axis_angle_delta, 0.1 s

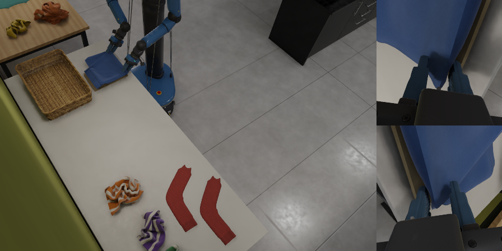R 316 -154 847, 58 -33 -74, 64 -37 67, 30. L 434 41 847, 58 -34 -75, -65 37 -67, 30. Base. Camera 1776 951 2554, -54 -15 -83, -38 92 8

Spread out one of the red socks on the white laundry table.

right position: -0.7 0.4 1.0; rotation: 0.55 0.82 -0.11 2.1
left position: -0.6 0.4 1.0; rotation: 0.49 0.86 0.12 2.0
base: 0.0 0.0 0.0
